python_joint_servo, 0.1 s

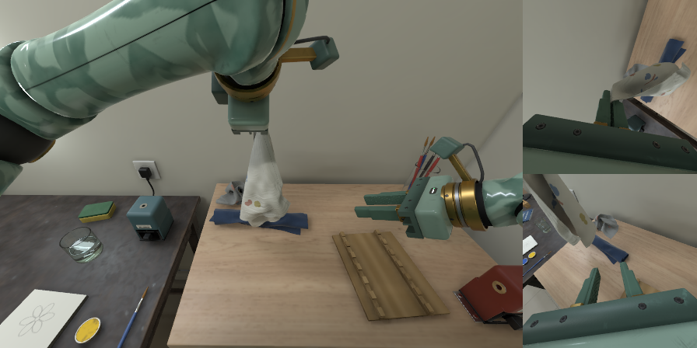R joints 38 67 -13 139 98 -74 31, 459 -208 1034, 57 57 -60, 71 -70 2, 35. L joints 117 13 -70 107 112 -139 45, 525 14 1191, 77 0 -64, -64 1 -77, 2. Torso joints 258. Base. Head 0 36. Camera 188 0 1308, 81 0 -59, 0 -100 0
right.servo_j([0.667, 1.178, -0.234, 2.429, 1.705, -1.286, 0.545])
right.gripper.move(0.035)
left.servo_j([2.038, 0.234, -1.221, 1.873, 1.963, -2.421, 0.792])
left.gripper.move(0.002)
torso.move(0.258)
base.move(0.000, 0.000, 0.000)
head.move(0.001, 0.629)

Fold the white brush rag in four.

right.servo_j([0.604, 1.196, -0.186, 2.429, 1.698, -1.229, 0.527])
left.servo_j([2.037, 0.234, -1.221, 1.873, 1.962, -2.421, 0.791])
left.gripper.move(0.003)
head.move(0.001, 0.631)
